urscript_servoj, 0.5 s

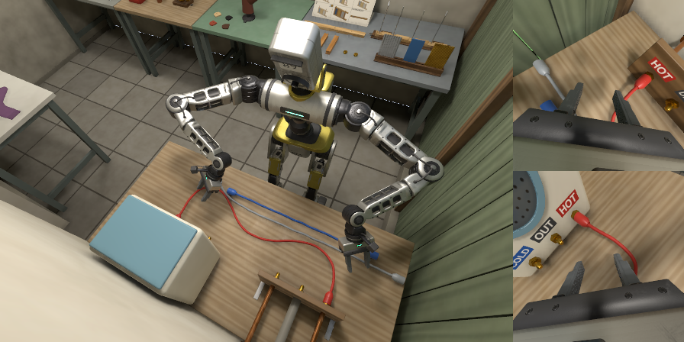R joints 96 52 -114 120 -132 87 -62, 462 -285 131, 45 -41 -79, -68 -74 -1, 55. L joints 68 69 -81 111 -141 77 -93, 500 395 129, 51 38 -77, 60 -80 1, 55. Torso joints 444. Base. Camera 808 225 1172, -44 -28 -86, -41 91 -8
servoj([1.6717, 0.9085, -1.9856, 2.0894, -2.2959, 1.5172, -1.0904]) # right
rq_move(128) # right
servoj([1.1844, 1.1986, -1.4078, 1.9298, -2.4685, 1.3370, -1.6305]) # left
rq_move(128) # left
set_torso([0.444])
set_base([0.000, 0.000, 0.0000])

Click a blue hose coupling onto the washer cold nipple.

servoj([1.5841, 0.6852, -1.9259, 2.0953, -2.1033, 1.8025, -0.5910]) # right
servoj([1.1330, 1.2295, -1.4036, 1.9881, -2.4713, 1.5721, -1.3074]) # left
set_torso([0.446])
set_base([0.000, 0.000, -0.0002])
